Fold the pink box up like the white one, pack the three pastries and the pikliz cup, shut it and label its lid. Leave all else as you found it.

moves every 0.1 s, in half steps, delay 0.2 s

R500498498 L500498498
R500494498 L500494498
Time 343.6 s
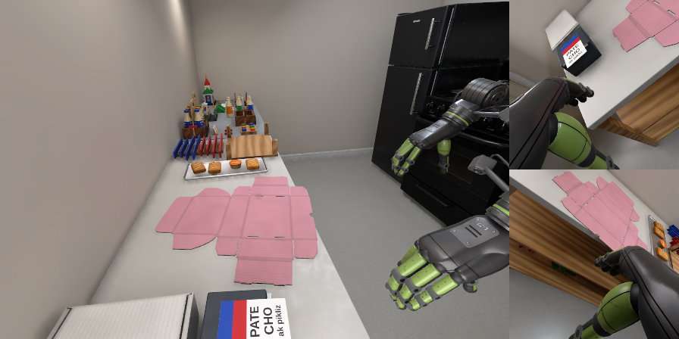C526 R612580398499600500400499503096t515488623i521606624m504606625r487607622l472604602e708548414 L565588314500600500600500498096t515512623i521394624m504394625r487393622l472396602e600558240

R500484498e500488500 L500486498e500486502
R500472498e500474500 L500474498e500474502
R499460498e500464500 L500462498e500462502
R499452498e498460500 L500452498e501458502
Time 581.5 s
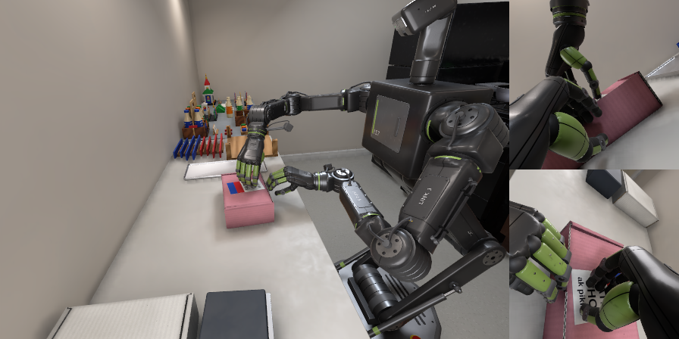C526 R496598430492600500473498404025t515526624i521565625m504568625r488569622l472571609e540556519 L512608429424564512564577490024t515472624i521434626m504434625r488434621l472431609e572601344

R504506501
Ri500502501
hold
R504506501500500500500
R501510502496500501500
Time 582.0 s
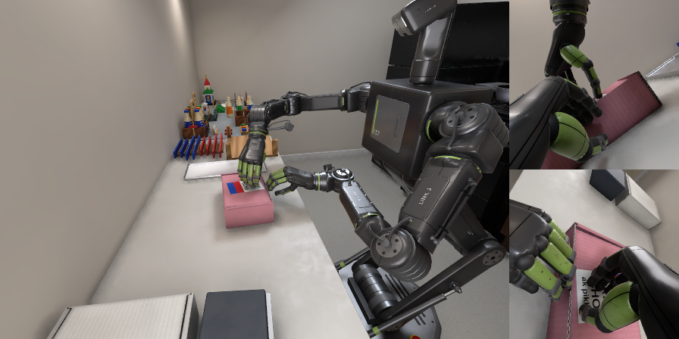C526 R497598430493600500474498403026t515526624i521567625m504568625r488569622l472571609e540556520 L512609429424564512564576490024t515472624i521434626m504434625r487433622l472431609e572601344

R501512502496500501500i501503500
R501512502498500501500t500500501i501503500 Lr500494501
Ri500501500
Ri500499500
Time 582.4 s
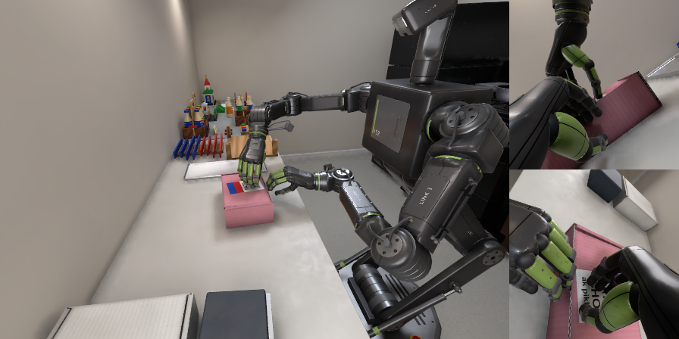C526 R497598431492600497474495404027t515526624i521569625m504568625r488569622l472571609e541557521 L512608429424564512564577490024t515472624i521434626m504434625r487432622l472431609e572601344

R500514500
Lr500496501
Rt499499500
R501506502t499491500i500508500m500508500r500508500l500508500 Lt500509500i500492500m500491500r500489500l500491500
R501478504t499480499i500516500m500516500r500516500l500514500 Lt500519500i500482500m500484500r500480500l500482500
R500450510t500476499r500512500 L503494495m500484500r500479499
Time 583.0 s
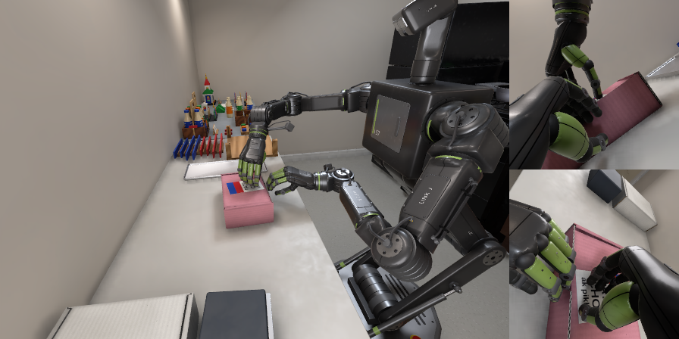C526 R497598430491600497474495404027t515526625i521568625m504568625r488569622l472571609e541557521 L512608429424564512564577490024t515472624i521434626m504434625r488432622l472431609e572601344

R502434525t501489500m500508500r500508500 L522486485500500498500t500510500r500481498
R507438547t501500500l500503500 L534478469499502494500r500487498
R507444572 L525468450497502487500r500502500e507466448
R505450588t500503500 L509458432495502480500r500509501e503444431
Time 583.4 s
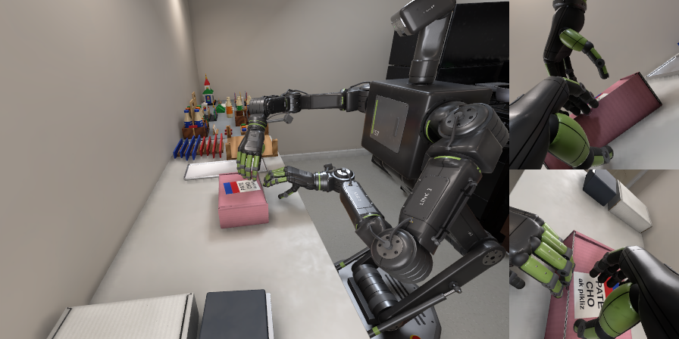C526 R497590433492600497474495403063t515505624i521584626m504583625r488583622l473585609e541553523 L514607427425565512564576490059t515490624i521416626m504417625r488409621l472414609e573600343

R503450596 L500450418494504476500r500510501e510426418
R505454590500500498500 L497448411494506474500e520412412
R506460576 L498446409494504474500e528402412
R505470555 L500446409495504472500
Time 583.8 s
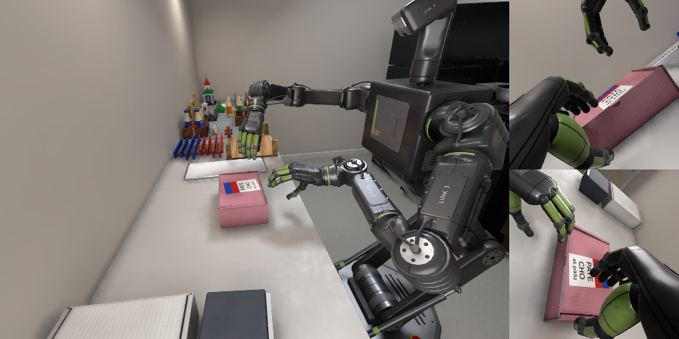C526 R498579451491600497474494403060t515509624i521584625m504584625r488585622l472587610e548549535 L517599413435575511574566487061t515491624i521416626m504416625r488413621l472413609e575589328

R503482530 L498446407493504471500
L499452413495504472500
L499460428496504476500
L501468447498502483500
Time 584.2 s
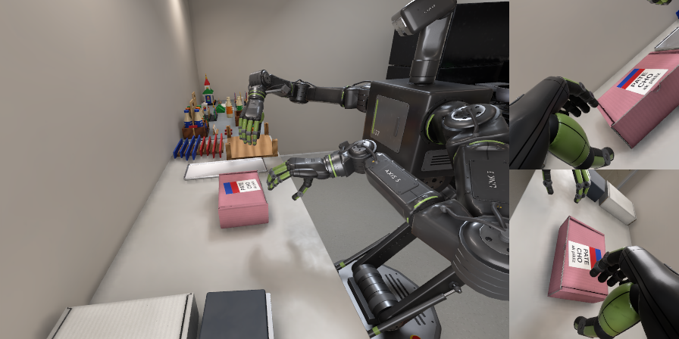C526 R498572464492600496474494403060t515509624i521584625m504584625r488585622l472587610e554548542 L517588393451587509585549481061t515491624i521416626m504416625r488415621l472413609e584568311

L502482474498500491500
hold
hold
hold
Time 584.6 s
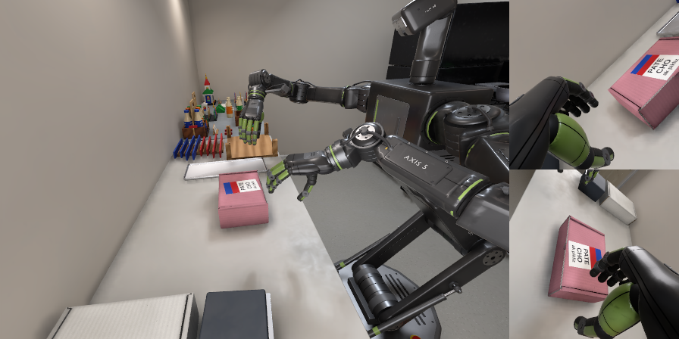C526 R498572464492600497474495403060t515509624i521584625m504584625r488585622l472587610e554547541 L517581381463592508590538479061t515491624i521416626m504416625r488415621l472413609e593558305

hold
hold
L504498501
L508498502
hold
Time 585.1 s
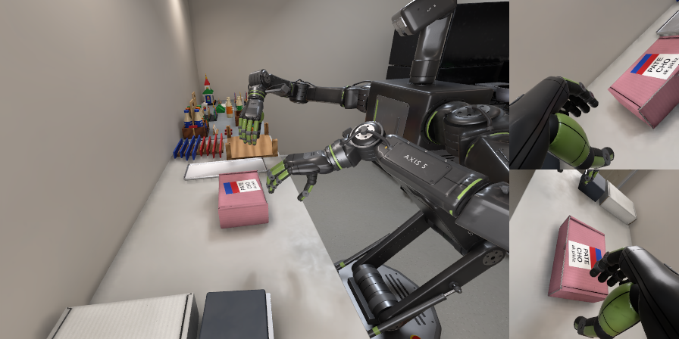C526 R498572464492600497474495403060t515509624i521584625m504584625r488585622l472587610e554547541 L517582381463593508590538479061t515491624i521416626m504416625r488415621l472413609e592558305

hold
hold
hold
hold
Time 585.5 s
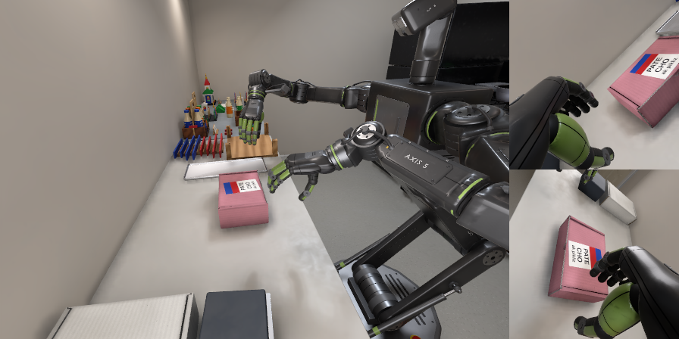C526 R498572464492600497474495403060t515509624i521584625m504584625r488585622l472587610e554547541 L518582381463593508590538479061t515491624i521416626m504416625r488415621l472413609e593558305

hold
hold
hold
hold
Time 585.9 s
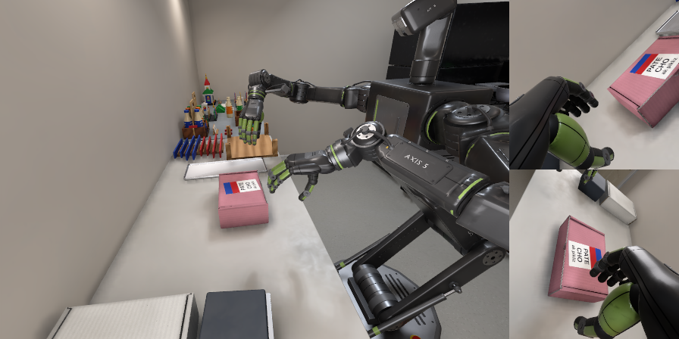C526 R498572464492600497474495403060t515509624i521584625m504584625r488585622l472587610e554547541 L518582381463593508590538479061t515491624i521416626m504416625r488415621l472413609e593558305

hold
hold
hold
hold
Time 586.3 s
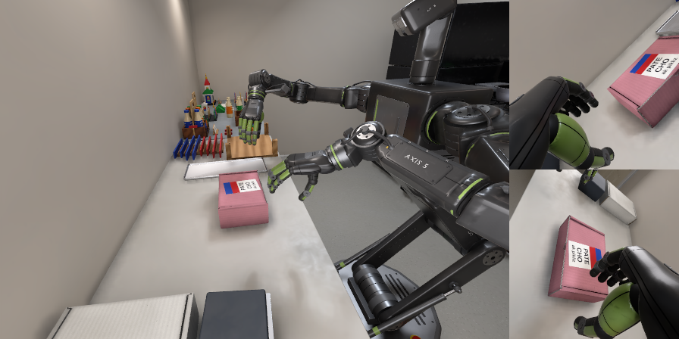C526 R498572464492600497474495403060t515509624i521584625m504584625r488585622l472587610e554547541 L518582381463593508590538479061t515491624i521416626m504416625r488415621l472413609e593558305

done
